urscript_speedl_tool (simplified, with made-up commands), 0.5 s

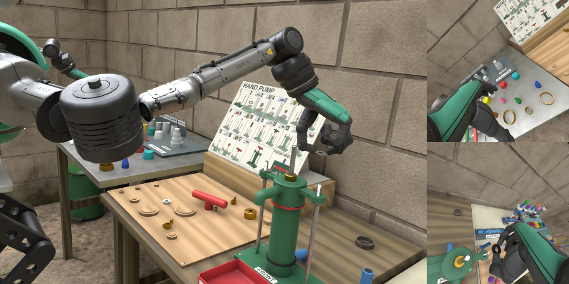R 219 204 659, -2 100 -1, 100 2 -6, 9, tips 18 29 107, 18 63 108, 6 43 67, -10 41 60, -22 41 54. L -440 259 1294, 0 100 0, -81 0 -59, 96, tips 15 12 123, 21 -106 124, 4 -106 125, -12 -107 122, -28 -104 102. Camera 501, 2 27 96, 100 -6 0

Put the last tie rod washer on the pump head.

right: speedl(in_tool([-0.009, 0.012, 0.086, 0.00, 0.00, 0.00]), a=5)
right: rq_move(241)
right: set_thumb([0.000, 0.000, 0.000])
right: set_index([0.000, 0.000, 0.000])
right: set_middle([0.000, 0.000, 0.000])
right: set_ring([0.000, 0.000, 0.000])
right: set_little([0.000, 0.000, 0.000])
left: speedl(in_tool([0.000, 0.000, 0.000, 0.00, 0.00, 0.00]), a=5)
left: rq_move(0)
left: set_thumb([0.000, 0.000, 0.000])
left: set_index([0.000, 0.000, 0.000])
left: set_middle([0.000, 0.000, 0.000])
left: set_ring([0.000, 0.000, 0.000])
left: set_little([0.000, 0.000, 0.000])
